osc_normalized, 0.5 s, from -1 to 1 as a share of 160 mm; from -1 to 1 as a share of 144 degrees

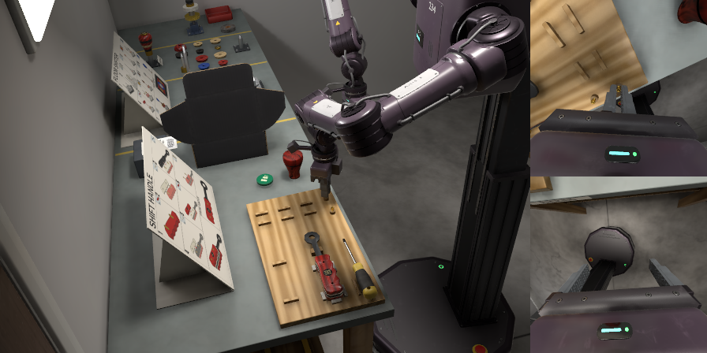R 254 -209 933, 0 18 -98, 17 -97 -17, 110. L 392 18 900, 0 0 -100, -45 -89 0, 8. Base. Camera 553 1126 1851, 0 -79 -62, -99 8 -10

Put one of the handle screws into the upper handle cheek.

[0.000, 0.000, 0.000, 0.000, 0.000, 0.000, -1.00, 0.025, 0.126, 0.275, -0.003, 0.000, 0.058, 0.99, 0.000, 0.000, 0.000]
